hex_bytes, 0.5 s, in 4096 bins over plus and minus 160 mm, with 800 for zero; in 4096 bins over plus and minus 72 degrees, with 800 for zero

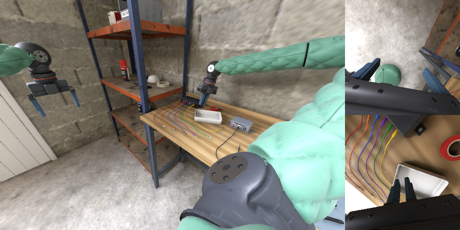R 190 301 675, -22 97 -6, 94 22 24, 13. L -497 232 462, 0 100 0, 63 0 77, 110. Camera 391, 0 50 87, 100 0 0

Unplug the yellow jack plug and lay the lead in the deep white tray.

BC17D68CF908989CBFE158007F67FE8008007FF000
